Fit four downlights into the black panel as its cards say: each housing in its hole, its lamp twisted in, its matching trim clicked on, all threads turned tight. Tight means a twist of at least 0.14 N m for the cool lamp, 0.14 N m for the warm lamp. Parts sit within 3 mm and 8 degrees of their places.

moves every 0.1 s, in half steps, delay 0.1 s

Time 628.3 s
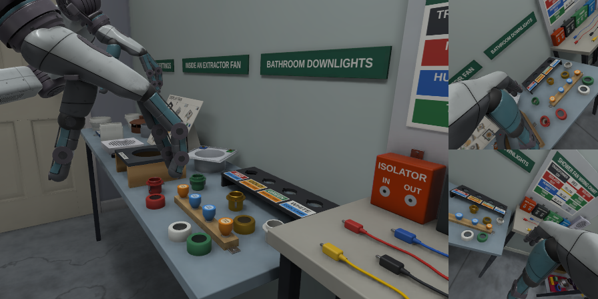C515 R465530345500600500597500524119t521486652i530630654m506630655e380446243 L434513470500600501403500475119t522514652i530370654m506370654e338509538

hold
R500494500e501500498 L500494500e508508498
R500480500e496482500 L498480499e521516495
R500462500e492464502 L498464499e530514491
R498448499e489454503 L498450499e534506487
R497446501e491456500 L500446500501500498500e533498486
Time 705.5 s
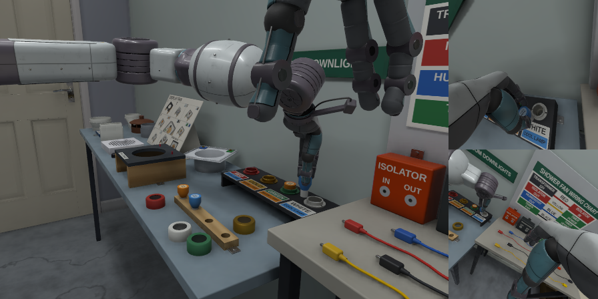C515 R522506318500600500586501550119t521486652i530630654m506630655e460458197 L554563431500600500472500404024t521467653i530422655m506422655e444495456

L531502505503486499500e527502462
L514500503501494498500e511494483
Lt500493499i500504499e501494498
Lt500495499i500503499m500503499
hold
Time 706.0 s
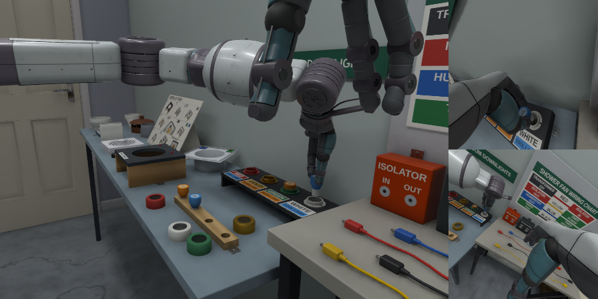C515 R522506318500600500586500551119t521486652i530630654m506630655e460458196 L558563432500600501478501402025t521467653i530422655m506422655e448495451

Lt500494499
hold
L500508500502500501500
L500520500504500500500
L501534498
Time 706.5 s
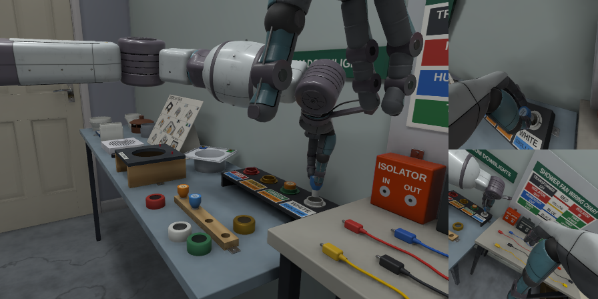C515 R522506318500600500586500551119t521486652i530630654m506630655e460458196 L558565432500600502478502402025t521467654i530422655m506422654e448496451

L501538498
L500538500
L500536500
L500536500
L502536501
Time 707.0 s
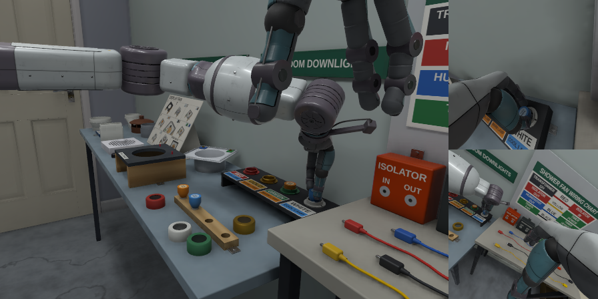C515 R522506318500600500586500551119t521486652i530630654m506630655e460458196 L558574432500600503478502402025t521467654i530422655m506422654e449502450

L502528501
hold
Lt500492498
Li500504499m500503499
Lt500491498
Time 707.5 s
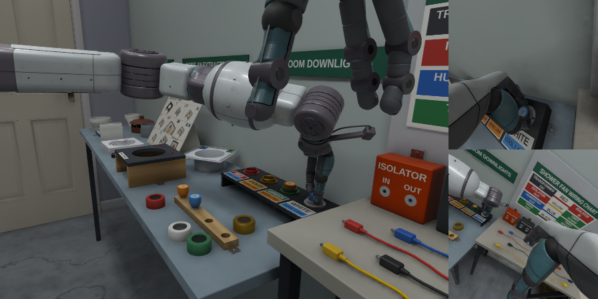C515 R522506318500600500586500551119t521486652i530630654m506630655e460458196 L559575432500600503478503402024t521467653i530422654m506423654e449503450

L500518500499502502500t500489498i500505499m501504499e500500500
L500518500499514502500t501481495i500510497m501506498e491496513
L498518499497528501500t502474492i500515495m501509497e482498529
L500518500497542501500e470498543
L500518500497552501500t502475493e465498549
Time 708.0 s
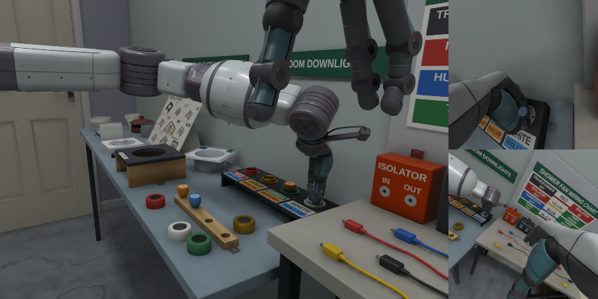C515 R522506318500600500586500551119t521486652i530630654m506630655e460458196 L559576432500600503466502406022t521466653i531423654m506423653e447502452

L500516500497558501500e461498552
L498516499497560501500e458500553
L498516499499560502500e458502548
L498516499500560500500e460504545
L498516499498560499500e461506543
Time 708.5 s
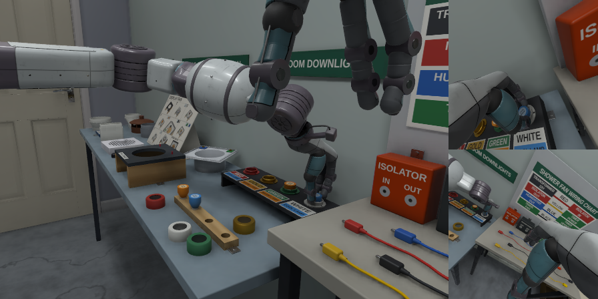C515 R522505318500600500586500551119t521486652i530630654m506630655e460458196 L559576431500600503426502433022t521466653i531423654m506423653e439500464

L497516501497560501500e463508539
L497516501497562501500e469510533
L498516499497562501500
L497516501497560501500
L497516501499560502500
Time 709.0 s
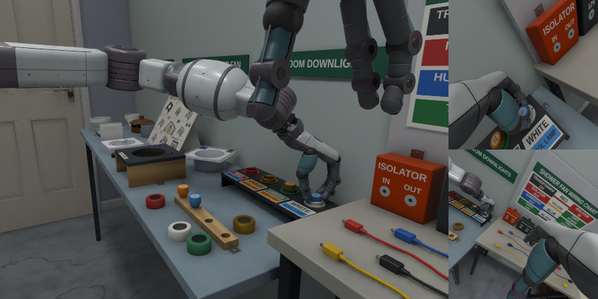C515 R522506318500600500586500551119t521486652i530630654m506630655e460458196 L558576431501600503402501479022t521466653i531423654m506423653e430500472

L497516501499560502500
L497516501499560502500e488520510
L497516501497560501500e499526502
L497516501499560502500
L497516501498560504500
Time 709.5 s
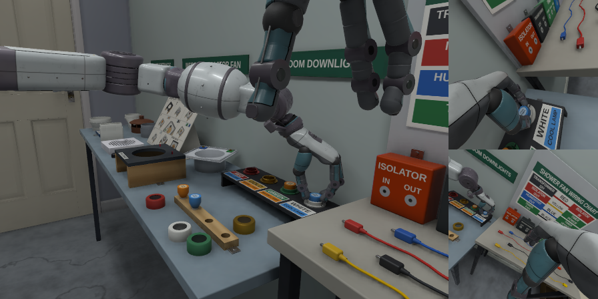C515 R522505318500600500586500551119t521486652i530630654m506630655e460458196 L558576431501600503406500534022t524466653i531423654m506424653e427505475

L496516500498560504500
L496516498499552502500t495476492m500506498
L496516495499542502500
L496516495499526502500t494477493
hold
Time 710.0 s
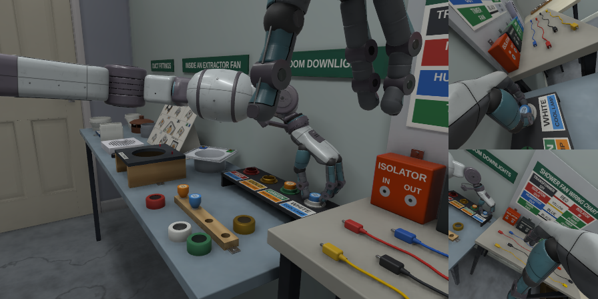C515 R522506318500600500586500551119t521486652i530630654m506630655e460458196 L558576432502600501425500566020t532464653i530420654m505427652e430513471

hold
Lt491477493i500518494m501503499
hold
L494514494t495489497i500509497m501502499
L496512495t500501500i501500500m500501500
L497508496501502503500m500499500
L499504497500500500500t499501500i501500500
L499502497i500499500m500498500
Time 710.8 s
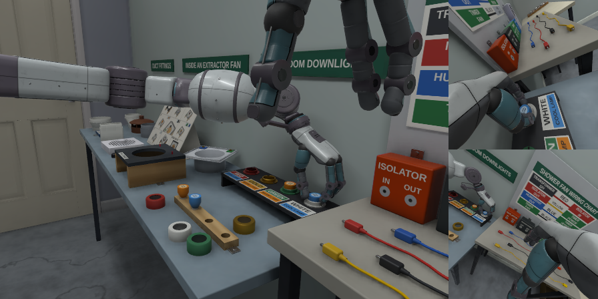C515 R522506318500600500586501551119t521486652i530630654m506630655e460458196 L558576432501600502425500566022t534465653i530419654m505427652e431513471

L498500499500500500500t499501500m500498500
L500498500t498505500i499495500m500493501e503492499
L501496498t492510501i499491500m500484502e503492499
L499486497t491511501i500490500m501481502e502490501
L498470499500498500500t492506500i500495500m501489501e497482505
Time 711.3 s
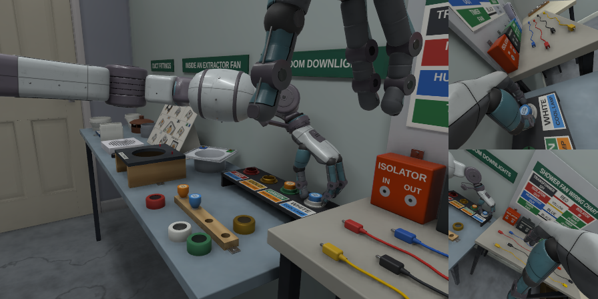C515 R522506318500600500586501551119t521486652i530630654m506630655e460458196 L558576432501600502425500566034t531470653i529413655m505418653e431512471

L492458502500494500500t495502500m501497501e488472514
L478458504500486500500m500501500
L454470505500478500500m500501500
L429486505498470499500
L410500507498466499500t499500500e418464565
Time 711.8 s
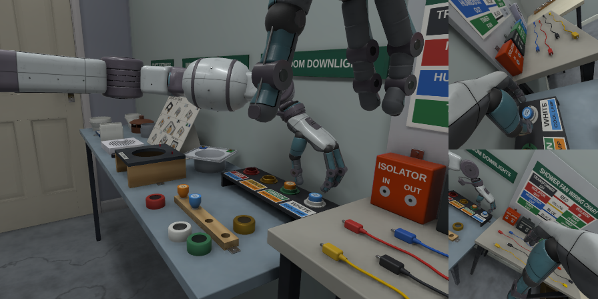C515 R522506318499600500586501551119t521486652i530630654m506630655e460458196 L554567432501600502419500559048t522476653i529408655m506408654e425505476

L403504507498462499500
L401504506498462499500
L401506506497462501500
L401506506497462501500
L402504509497462501500e425488535
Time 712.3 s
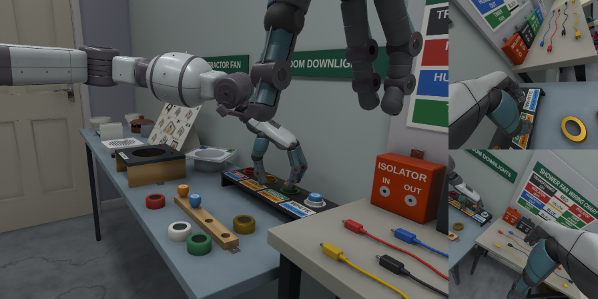C515 R522506318499600500586500551119t521486652i530630654m506630655e460458196 L528568434502600502404502527048t521476653i529408655m506408654e399497493

L400504508499462502500
L400504508499460502500
L401504506500460500500
L401506506500462500500e435506520
L403506507499462502500
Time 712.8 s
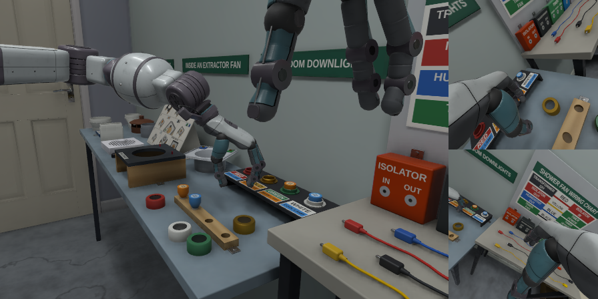C515 R522506318499600500586500551119t521486652i530630654m506630655e460458196 L505569436503600502400503496048t521476653i529408655m506408654e384498499

L407506509499462502500
L419504507499468502500
L436504505501476503500
L461504502501484503500e485496503
L483504502e498492499
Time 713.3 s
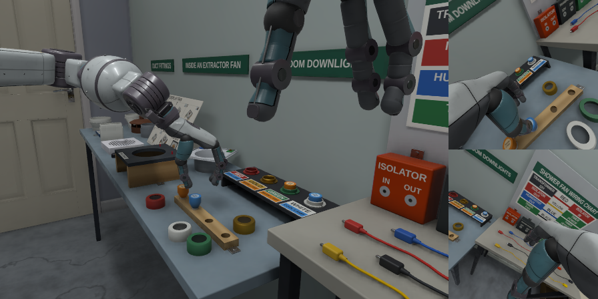C515 R522506318499600500586500551119t521486652i530630654m506630655e460458196 L484569437503600502405504468048t521476653i529408655m506408654e370500503

Le503494499
hold
hold
L500514500t500498500i501502500m500502500
L500528500t500494500i501505500m500505500
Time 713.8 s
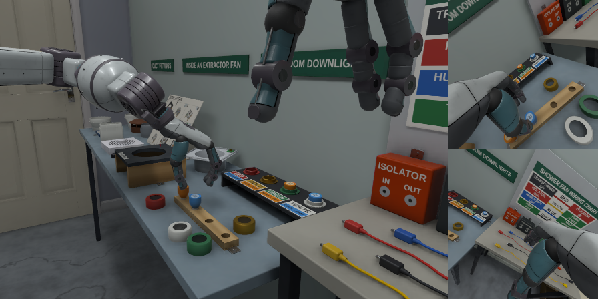C515 R522506318499600500586501551119t521486652i530630654m506630655e460458196 L481570438502600502407503465048t521476653i529408655m506408654e369499503

L497540501i500505500
L499538502t500495500i500505500m500505500
L499532502t500496500i500505500m500505500
L500522500t500496500i500505500m500505500
L500512500t500495500i500505500m500505500
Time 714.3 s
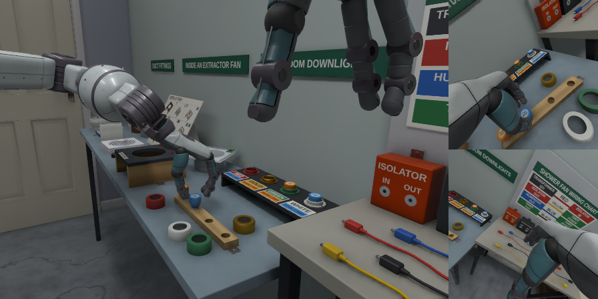C515 R522506318500600500586501551119t521486652i530630654m506630655e460458196 L481578438502600502406503465034t522470653i530415655m506415654e369504503

Lt500500499i500505500m500505500
Lt500501500i500505500m500505500
Li499500500m500505500
Li500499500m500505500
Lt500495499i500503499m500500499
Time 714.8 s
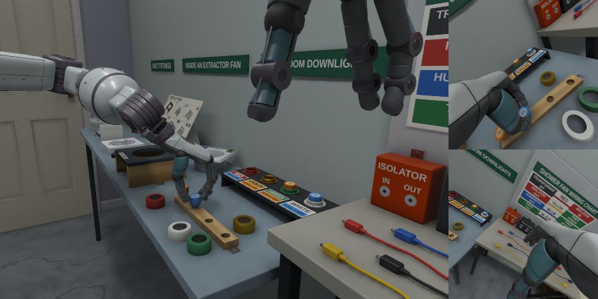C515 R522506318500600500586500551119t521486652i530630654m506630655e460458196 L481579438502600502406503465027t521469653i530421655m506422655e369505503

Lt500492498i500505499
Lt500493498
Lt500494499m500502500
hold
hold
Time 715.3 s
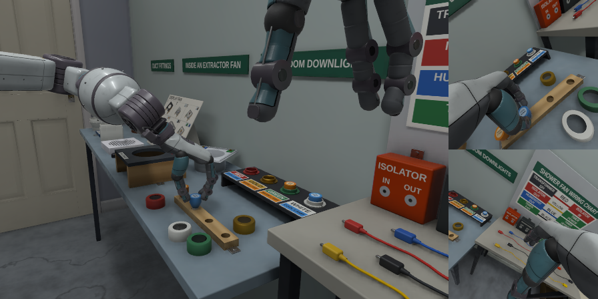C515 R522506318499600500586500551119t521486652i530630654m506630655e460458196 L481579438502600502406503465025t521467653i530421655m506421654e369505503

L500482500m500502499
L502462501499498502500e502476501
L506448506499490502500i500504499e506470501
L512450516500482500500t501494499e515472497
L527464535500472500500t501493499i500505499
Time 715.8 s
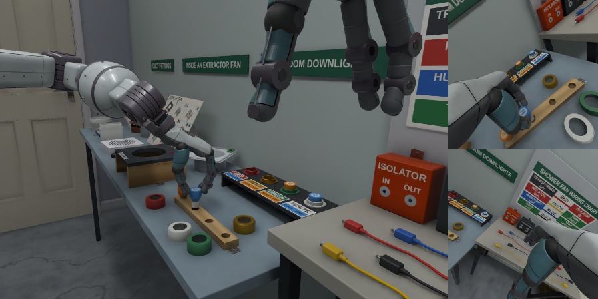C515 R522506318500600500586500551119t521486652i530630654m506630655e460458196 L482572438502600502408502461025t521468653i530422655m506422654e370500503

L542478554500466500500
L553488567499462502500
L555490570500462500500e542496489
L557490571502460501500t500492498i500505498e544490490
L555490570502460501500e548490487
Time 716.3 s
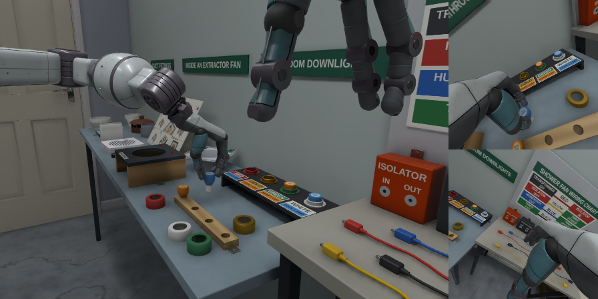C515 R522506318500600500586501551119t521486652i530630654m506630655e460458196 L493567453501600501424502435025t521467653i530422655m506422654e379499501

L555490570502460501500e545494488
L555490570501462498500e550498483
L557490571501462498500e550498483
L556490573500460500500e553498481
L554490572502460501500e554498479
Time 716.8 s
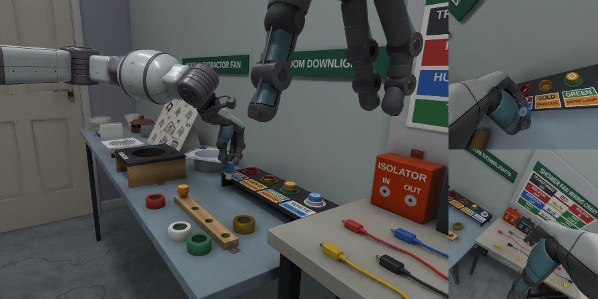C515 R522506318500600500586501551119t521486652i530630654m506630655e460458196 L507565471500600501450501413025t521467653i530422654m506422654e391498497

L555490570503460499500e559498475
L554496569503462499500e560502473
L553496567501464498500e558502472
L542500554500472500500
L531500539501480498500
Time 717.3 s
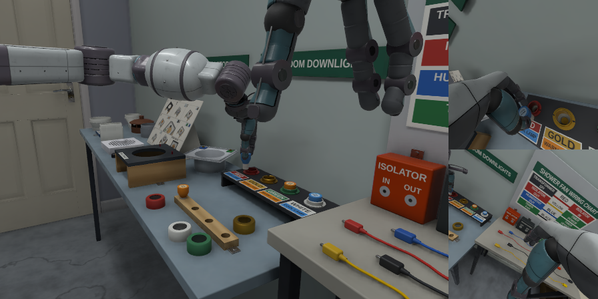C515 R522506318500600500586501551119t521486652i530630654m506630655e460458196 L518563487499600500479500402025t521467653i530422654m506422654e403498492

L516500520503488499500
hold
hold
hold
L500502500
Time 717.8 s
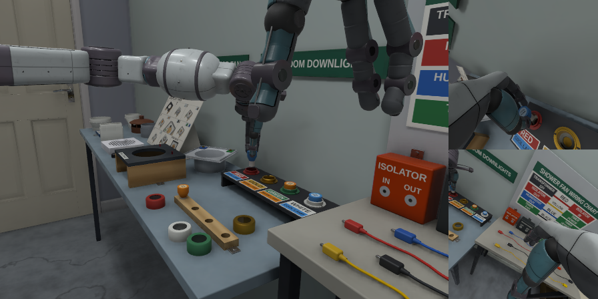C515 R522506318500600500586500551119t521486652i530630654m506630655e460458196 L523563492499600501489501401025t521467653i530422654m506422654e408498489

hold
hold
hold
L500502500
hold
hold
